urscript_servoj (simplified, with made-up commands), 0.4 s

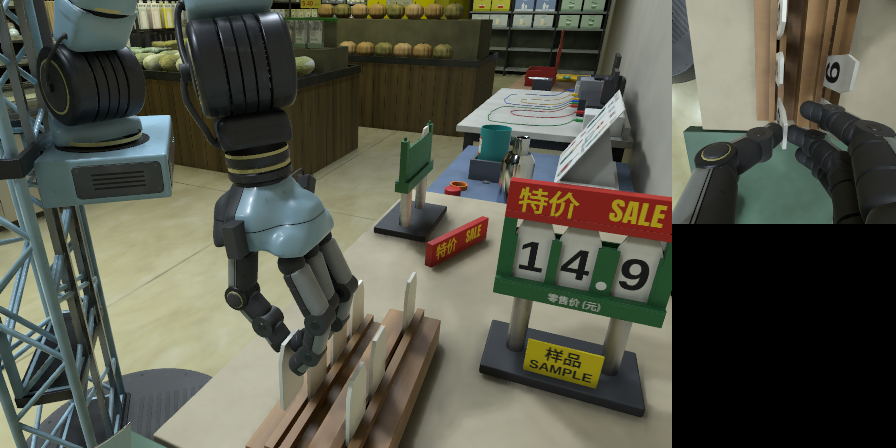R joints 53 28 -18 118 24 32 -49, 300 -546 146, 10 -7 -99, 77 -63 12, 0, tips 0 -12 175, 30 26 178, 0 11 177, -30 26 178. Torso joints 506. Camera 228 -975 466, 25 88 -40, 96 -28 0
servoj([0.9224, 0.4896, -0.3209, 2.0536, 0.4216, 0.5542, -0.8634])
rq_move(255)
set_thumb([0.000, -0.012, 0.175])
set_index([0.030, 0.026, 0.178])
set_middle([0.000, 0.011, 0.177])
set_ring([-0.030, 0.026, 0.178])
set_torso([0.506])

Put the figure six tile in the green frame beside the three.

servoj([0.7788, 0.3095, -0.4114, 2.0350, 0.2731, 0.7346, -0.6674])
set_thumb([0.000, 0.002, 0.169])
set_index([0.030, 0.027, 0.178])
set_middle([0.000, -0.006, 0.169])
